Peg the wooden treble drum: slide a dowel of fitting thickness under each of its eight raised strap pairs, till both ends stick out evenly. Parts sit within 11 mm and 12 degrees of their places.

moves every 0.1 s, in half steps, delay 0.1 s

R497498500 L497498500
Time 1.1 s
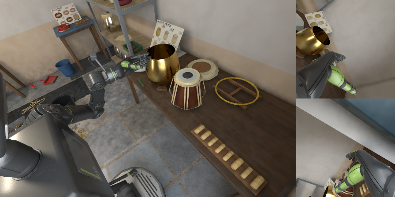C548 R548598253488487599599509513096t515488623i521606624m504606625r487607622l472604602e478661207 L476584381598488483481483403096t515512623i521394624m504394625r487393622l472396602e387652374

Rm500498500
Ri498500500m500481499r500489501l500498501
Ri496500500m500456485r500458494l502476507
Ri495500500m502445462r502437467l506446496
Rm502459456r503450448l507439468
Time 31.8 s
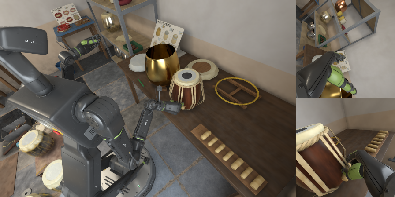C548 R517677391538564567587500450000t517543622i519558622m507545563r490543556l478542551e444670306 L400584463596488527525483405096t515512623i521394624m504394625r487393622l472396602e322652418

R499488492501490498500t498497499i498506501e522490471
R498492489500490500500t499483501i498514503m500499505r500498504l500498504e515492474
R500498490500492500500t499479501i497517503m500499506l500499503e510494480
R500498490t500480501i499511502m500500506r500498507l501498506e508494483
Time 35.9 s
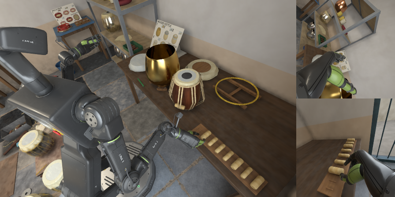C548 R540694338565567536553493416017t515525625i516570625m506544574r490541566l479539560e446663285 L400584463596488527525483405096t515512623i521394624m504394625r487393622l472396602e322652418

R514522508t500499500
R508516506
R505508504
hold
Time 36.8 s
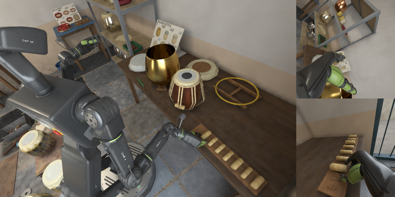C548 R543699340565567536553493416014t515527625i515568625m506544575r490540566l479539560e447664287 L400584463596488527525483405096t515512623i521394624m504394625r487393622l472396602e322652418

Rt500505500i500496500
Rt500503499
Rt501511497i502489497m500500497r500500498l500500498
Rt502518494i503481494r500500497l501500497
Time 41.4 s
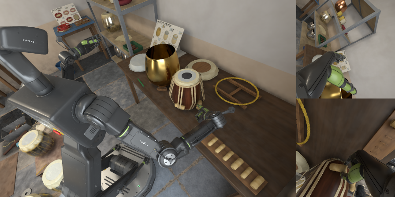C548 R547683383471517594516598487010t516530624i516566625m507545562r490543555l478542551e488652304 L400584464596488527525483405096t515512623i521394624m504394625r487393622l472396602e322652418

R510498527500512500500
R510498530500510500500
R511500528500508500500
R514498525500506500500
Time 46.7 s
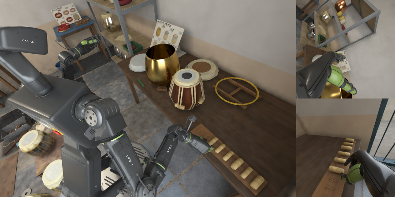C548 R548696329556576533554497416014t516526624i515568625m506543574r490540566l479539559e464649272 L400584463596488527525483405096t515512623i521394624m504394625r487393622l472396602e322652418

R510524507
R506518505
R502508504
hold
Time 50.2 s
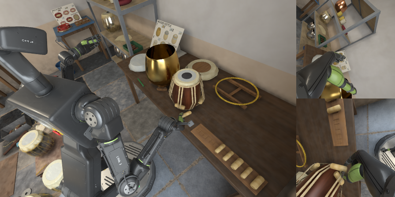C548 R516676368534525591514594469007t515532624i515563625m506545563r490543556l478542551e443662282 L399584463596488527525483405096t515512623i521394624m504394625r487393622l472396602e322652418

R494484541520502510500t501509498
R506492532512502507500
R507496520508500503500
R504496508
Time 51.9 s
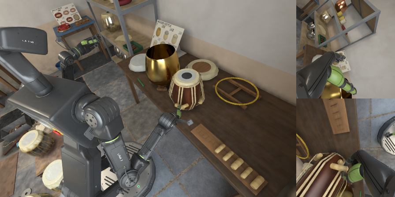C548 R515673376533514593507598482007t515532624i515563625m506545563r490543556l478542551e444665288 L399584463596488527525483405096t515512623i521394624m504394625r487393622l472396602e322652418

R511504518
R515502516500502500500
R519500514500504500500
R520498510500506500500
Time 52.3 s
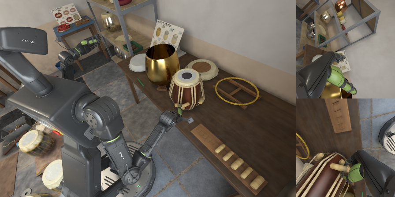C548 R518674380535515593507598482007t515532624i515563625m506545563r490543556l478542551e447666292 L399584464596488527525483405096t515512623i521394624m504394625r487393622l472396602e322652418

R521498508500506500500
R524500508500508500500
R527500510500510500500
R529500512498512499500
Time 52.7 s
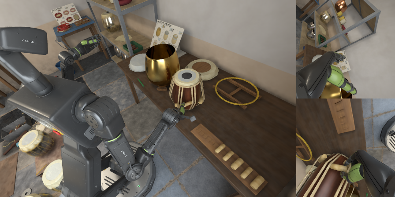C548 R524674382540515590506598481007t515532624i515564625m506545563r490543556l478542551e449668297 L399584464596488527525483405096t515512623i521394624m504394625r487393622l472396602e322652418

R529500512498510499500
R528502509500506500500e510506527
R524500505e502506527
R516500502e498506523
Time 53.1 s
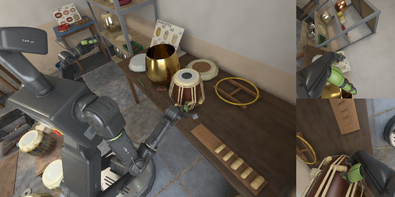C548 R530674384545515588506598481007t515532624i515563625m506545563r490543556l478542551e451669303 L399584464596488527525483405096t515512623i521394624m504394625r487393622l472396602e322652418

hold
Rt503510497i502490497
Rt504512496i502488496
Rt504514496i502486496
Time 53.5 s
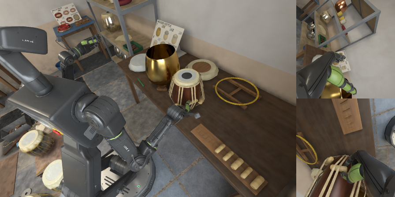C548 R531674385545515588506598481007t514532624i515563625m506545563r490543556l478542551e451669305 L399584464596488527525483405096t515512623i521394624m504394625r487393622l472396602e322652418

Rt504517494i502485495
Rt504519493i503484494
Rt504521492i503482493
hold
Rt503516495i502486495
Rt501505499i501495499
Rt500499500i500501500
Rt500497500i500503500
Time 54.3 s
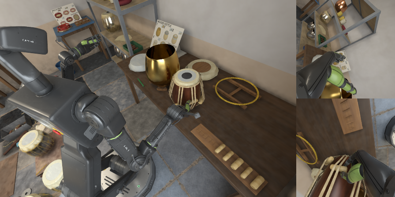C548 R531674385545515588506598481008t514531624i515562625m506545563r490543556l478542551e451669305 L399584464596488527525483405096t515512623i521394624m504394625r487393622l472396602e322652418

Rt501496500i500505500
Rt501491500i500509500m500501503r500500503l501498502
Ri500507500m500500506r500499504l501497503
Rt500495500r500498507l500498505
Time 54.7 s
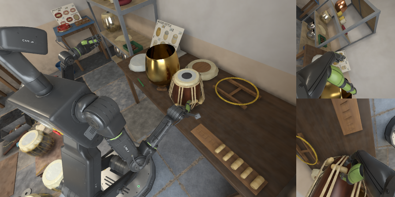C548 R532674384545515588505598481018t515524624i515570625m506545564r490542558l479541552e451669305 L400584464596488527525483405096t515512623i521394624m504394625r487393622l472396602e322652418

Rm500500506r500500504
Rm500499505r500500504l500500502
Rm500499505r500500502l501500502
R496498492r500500502
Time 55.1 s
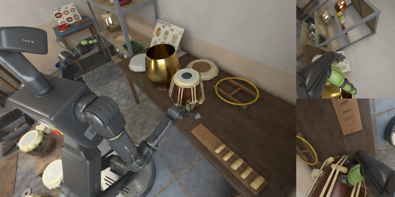C548 R532674384545515588506598481022t515521624i515572625m506544572r490541563l478539557e451669305 L400584464596488527525483405096t515512623i521394624m504394625r487393622l472396602e322652418

R492498487r500500502l501500502
R487498480500496497500l500500502
R487496478500492493500r500499501
R490496473498486489500
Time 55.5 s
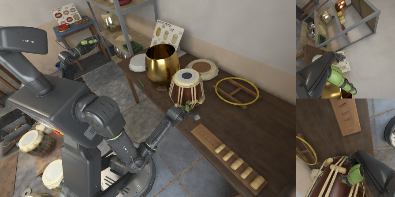C548 R530674381544514589507598480022t515521624i515572625m506543574r490541566l479539559e449669300 L400584464596488527525483405096t515512623i521394624m504394625r487393622l472396602e322652418

R498494473496482485500
R508494476493476480500
R519492482492470477500
R528492486492468474500
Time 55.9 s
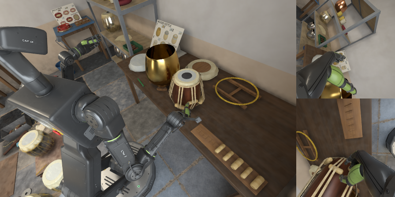C548 R530673376532513594523595479022t515521624i515572625m506543574r490540566l478539560e452665291 L399584464596488527525483405096t515512623i521394624m504394625r487393622l472396602e322652418

R532492491492466474500
R535492496492466474500
R537490498493466472500
R536490499493466472500
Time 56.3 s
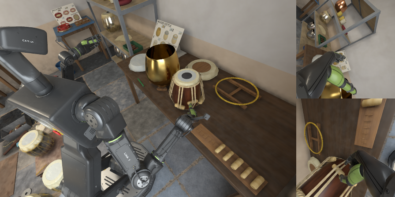C548 R536672375510515598546587482022t515521624i515572625m506543574r490540566l478539560e463658284 L400584463596488527525483405096t515512623i521394624m504394625r487393622l472396602e322652418

R534492501493466472500
R535494504492466471500
R534494505492466471500
R531494506493468472500
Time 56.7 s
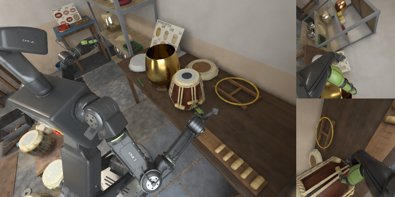C548 R543671376489521597566575492022t515521624i515572625m506543574r490540566l478539560e474652282 L400584463596488527525483405096t515512623i521394624m504394625r487393622l472396602e322652418

R531494506493468472500
R528494509495468474500
R527494510493466472500
R528494513493466472500
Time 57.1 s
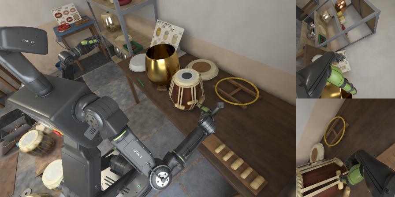C548 R549670377471529591580560506022t515521624i515572625m506543574r490540566l478539560e483648285 L400584463596488527525483405096t515512623i521394624m504394625r487393622l472396602e322652418

R526494515493468472500
R524498515493468472500
R522496517493468472500
R521496518493468472500
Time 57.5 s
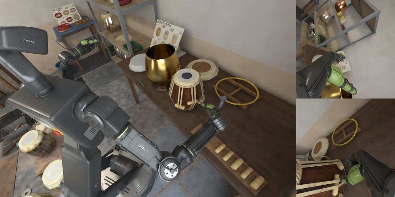C548 R555671380457541581587544524022t515521624i515572625m506543574r490540566l478539560e491644292 L400584464596488527525483405096t515512623i521394624m504394625r487393622l472396602e322652418

R521498518494468471500
R520498520494468471500
R518498523493468470500
R515498524493468470500
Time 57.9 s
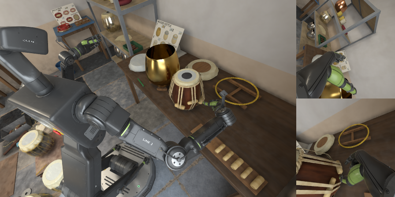C548 R560671384449554567586527543022t515521624i515572625m506543574r490540566l478539560e498641302 L400584464596488527525483405096t515512623i521394624m504394625r487393622l472396602e322652418

R514500525493468470500
R514498525494468468500
R509500524494470471500
R503500522495474474500
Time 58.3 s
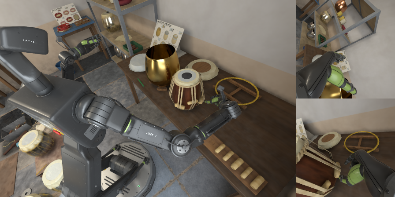C548 R563672388449569552578511562022t515521624i515572625m506543574r490540566l478539560e503637312 L400584464596488527525483405096t515512623i521394624m504394625r487393622l472396602e322652418

R500500520497478478500
R496500515498482483500
R493500512497486488500
R491500508497490490500
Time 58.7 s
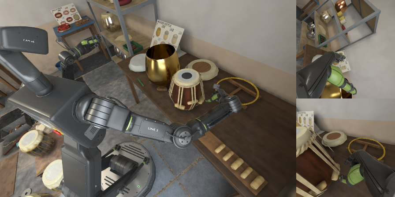C548 R563673392453578542568502573022t515521624i515572625m506543574r490540566l478539560e505636317 L400584464596488527525483405096t515512623i521394624m504394625r487393622l472396602e322652418

R492498504499494494500
R494498501
hold
hold
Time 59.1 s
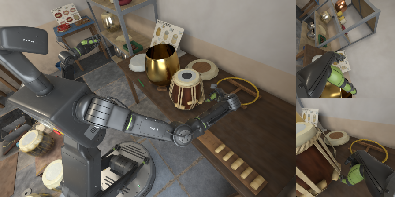C548 R562674393454579539565500576022t515521624i515572625m506543574r490540566l478539560e505636317 L400584464596488527525483405096t515512623i521394624m504394625r487393622l472396602e322652418

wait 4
R496494499
hold
hold
hold
R490498503
R484500508501502498500
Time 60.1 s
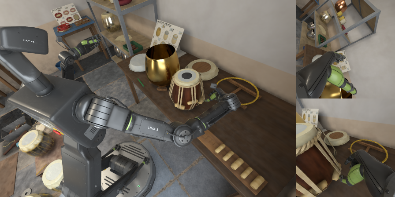C548 R562674393454579539565500576022t515521624i515572625m506543574r490540566l478539560e505636316 L400584464596488527525483405096t515512623i521394624m504394625r487393622l472396602e322652418

R477504510
R473506512498502499500
R472506514498502499500
R475504514
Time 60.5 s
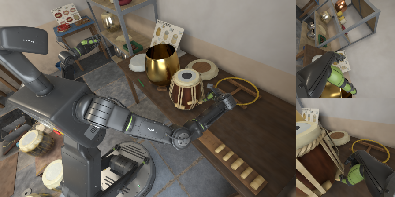C548 R558675396455580540566500575022t515521624i515572625m506543574r490540566l478539560e502639314 L400584464596488527525483405096t515512623i521394624m504394625r487393622l472396602e322652418

R481504508
R485502506500502500500
hold
hold
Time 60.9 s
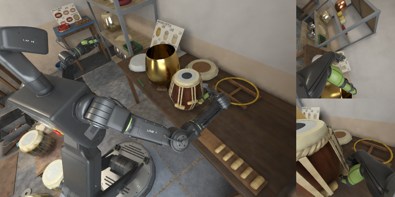C548 R554676398456580540567500574022t515521624i515573625m506543574r490540566l478539560e501641313 L400584464596488527525483405096t515512623i521394624m504394625r487393622l472396602e322652418

hold
Rt500505500i500497500
hold
Ri500497500
Rt500504500i500497500
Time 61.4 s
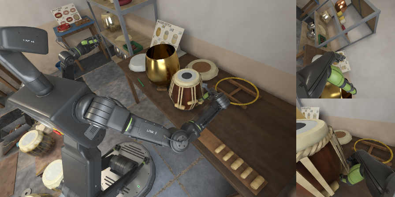C548 R554676398456580540567500574017t515525624i516570625m506543574r490540566l478539560e501641313 L400584464596488527525483405096t515512623i521394624m504394625r487393622l472396602e322652418

Rt500504500i500497500
Rt500504500i500496500
Rt500504500i500501500
Rt500504500
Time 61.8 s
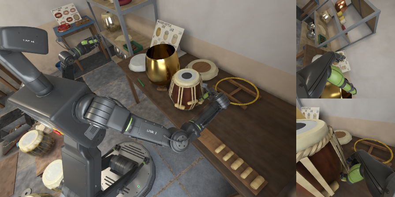C548 R554676398456580540567500574011t515529624i516568625m506543574r490540566l478539560e501641313 L400584464596488527525483405096t515512623i521394624m504394625r487393622l472396602e322652418

Ri499502500
Rt499504500
hold
Rt500504500
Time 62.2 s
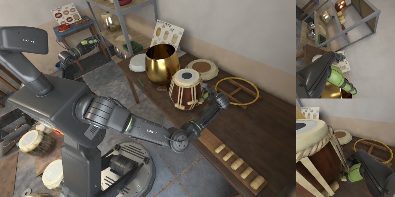C548 R554676398456580540567500574008t515534624i515570625m506544574r490540566l478539560e501641313 L400584464596488527525483405096t515512623i521394624m504394625r487393622l472396602e322652418

Rt500504500
Rt500504500
Rt500504500
Rt500504500
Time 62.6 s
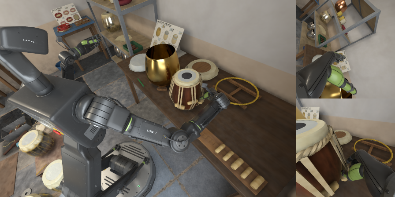C548 R554676398456580540567500574003t515538624i515570625m506544574r490540566l478539560e501641313 L400584464596488527525483405096t515512623i521394624m504394625r487393622l472396602e322652418

Rt500504500
Rt500503499i500495499
Rt502516493i503482495m500500498r500500498l501500498
Rt503525488i504473491m500500497r500500497
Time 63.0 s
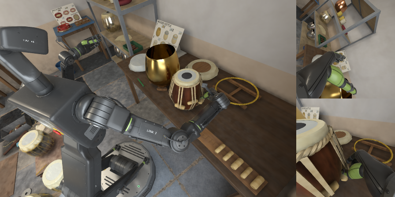C548 R554676398456580540567500574000t515542624i515568625m506543574r490540566l478539559e501641313 L400584464596488527525483405096t515512623i521394624m504394625r487393622l472396602e322652418

Rt501516493i502483495m500500497r500500497l501501497
R502494497501500498500t501514494i501487496m500500497r500500497
R508490493t502517492i502484495m500500497r500500497l501500498
R517486488t503521490i503481493m500500497r500500497l500500498
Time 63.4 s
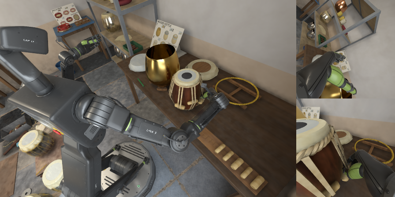C548 R554677398456580540567500574000t516547622i516562623m506544570r490540562l479540556e501641313 L400584464596488527525483405096t515512623i521394624m504394625r487393622l472396602e322652418

R530482480t503524487i504477491m500500497r500500497l500500498
R543482472t503527484i504474488m500500497l500500498
R554482465t502529482i502472486m500500497r500501497l500501498
R560480463m500500497l500501498
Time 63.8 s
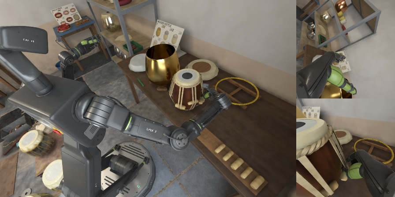C548 R557677397455580539566501575000t520547622i520560623m506544566r490540559l479540554e502639315 L399585464596488527525483405096t515512623i521394624m504394625r487393622l472396602e322652418

R556480465t501528483
R546480472
R531482478i503474488m500501499r500501499l500501499
R513486490
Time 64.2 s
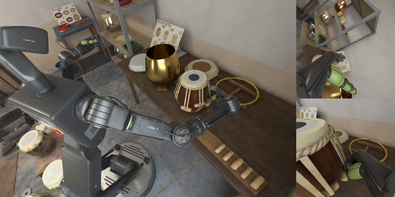C548 R565677392455580540566500575000t518547622i518559623m506544564r490541557l478541552e505636318 L400584464596488527525483405096t515512623i521394624m504394625r487393622l472396602e322652418

R498490489501508498500
R490490473500518500500t503527484r499501499
R478492456500528500500e472516407
R465492446500536500500t504524487e462514387
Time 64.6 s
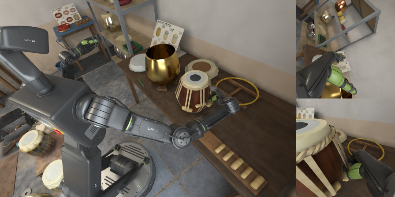C548 R563677389459580543572500569000t516550620i516561623m506545563r490542556l478542551e501639307 L400585464596489527525483405096t515512623i521394624m504394625r487393622l472396602e322652418

R449492442502542501500i505472487e448514383
R434494441503546502500e433518390
R421494448505548504500e417526408
R411494458506550505500e400546433
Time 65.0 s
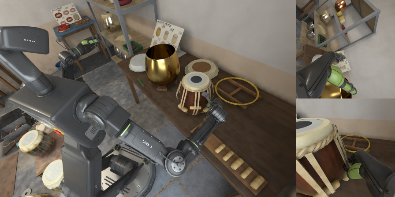C548 R554677378474579555590499544000t516551620i517561623m506545563r489543556l478542551e487643284 L400584463596488527525483405096t515512623i521394624m504394625r487393622l472396602e322652418

R406494472508550503500
R405494484509550502500
R404494495510548500500
R402494507510548500500
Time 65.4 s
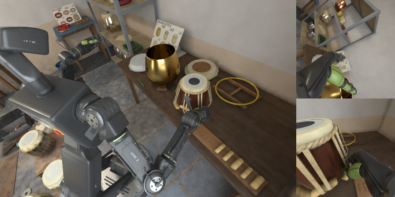C548 R536677372496577564600499507000t517550621i516560623m506545563r489543556l478542551e461658283 L400584463596488527525483405096t515512623i521394624m504394625r487393622l472396602e322652418

R405492516510546500500e368558563
R408492526510544500500e388538559
R419492532510540497500e410524553
R432492534510536497500e430516550
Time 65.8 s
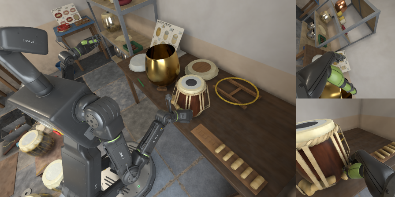C548 R519677374519574564596500472000t519549621i516559622m506545563r489543556l478542551e437668296 L400584464596488527525483405096t515512623i521394624m504394625r487393622l472396602e322652418

R444490531508530496500e448510546
R454490531507526498500e464506538
R470490527505518496500t499524485i505474488e488504526
R492494524e512504514
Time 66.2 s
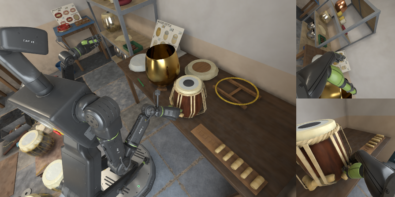C548 R510677380534572561587500451000t520549621i516559622m506545563r489543556l478542551e429669304 L400584464596488527525483405096t515512623i521394624m504394625r487393622l472396602e322652418

R509494524e534506508
R520494533504498498500t498526485e554506508
R527494540t500527484i504477490e564504511
R535496544e566502515
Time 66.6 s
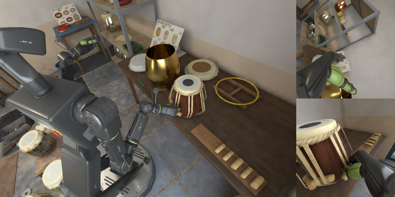C548 R510677383535572560586500449000t520547622i517556621m506545563r489543556l478542551e438670305 L398584463596488527525483405096t515512623i521394624m504394625r487393622l472396602e322652418

R535498544e566500515
R536498539i504479490e566498515
R532498534t500530483e555496516
R530498530e536498522
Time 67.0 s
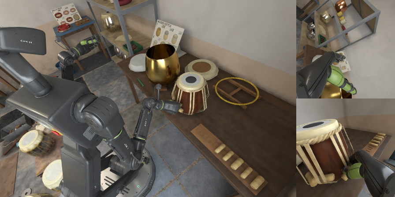C548 R515677390535571561587500450000t520546622i517554621m506545563r489543556l478542551e449670307 L399584463596488527525483405096t515512623i521394624m504394625r487393622l472396602e322652418

R524498521501500498500e518500516
R512498504e504500501
R504496495e499498492
R502496494i504480490
